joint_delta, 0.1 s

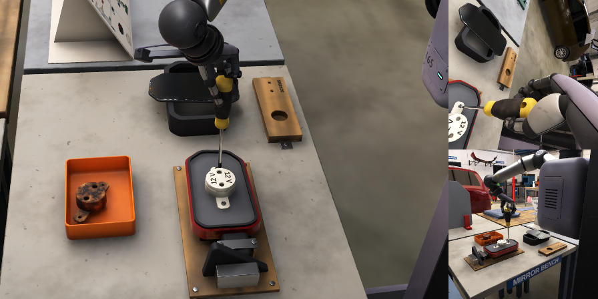R joints 118 11 46 76 134 103 -19, 453 -72 232, -22 17 -96, -53 -85 -3, 25, tips 12 17 104, 20 55 105, 4 55 103, -8 36 47. Torso joints 810. Base. Camera 665 871 969, -17 -73 -67, -98 18 6

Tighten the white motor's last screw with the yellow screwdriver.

R489569480487665438781485t504530491i498488496m500488496r500500500
